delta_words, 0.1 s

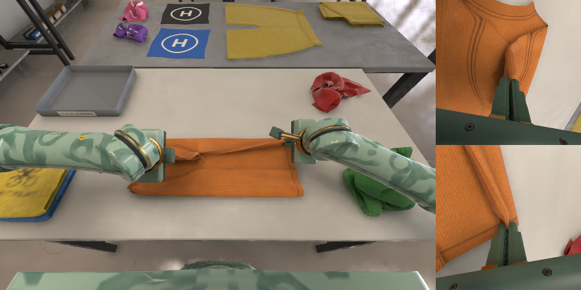R 219 477 330, -1 83 55, 1 -55 83, 3. L -143 437 256, -1 88 48, -1 -48 88, 2. Base. Head 0 56. Camera 513, 0 83 56, 100 0 0

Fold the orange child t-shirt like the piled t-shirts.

R down 5 near 3 tipaway 2 close 1 L down 15 near 8 tipaway 2 close 1 B500500500 E500500
